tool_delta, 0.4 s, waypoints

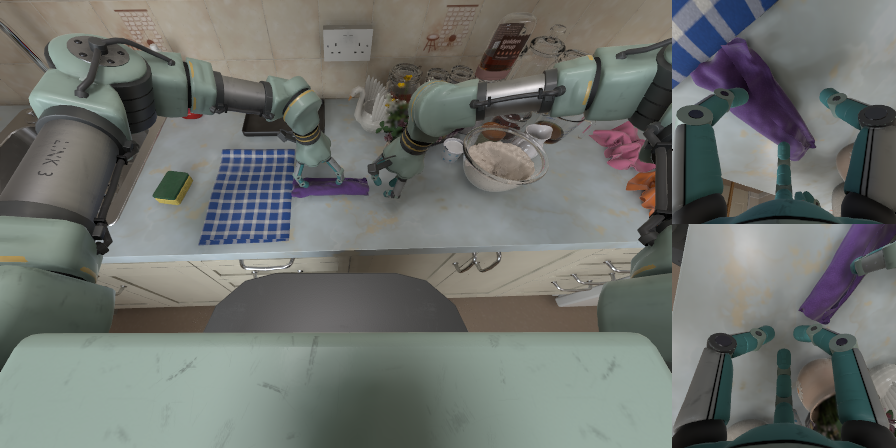R 129 500 400, -18 98 8, -2 -9 100, 26, tips 0 -21 146, 18 11 146, -18 10 147. L -40 536 470, 15 98 10, -1 -10 99, 90, tips 0 53 147, 46 -26 147, -46 -27 147. Base. Head 0 60. Camera 1485, 0 87 50, 100 0 0

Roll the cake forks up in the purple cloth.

R500500500t500500500i501500500m500500500 L501502506500500500501t500500500i500500500m500500500 B500500500
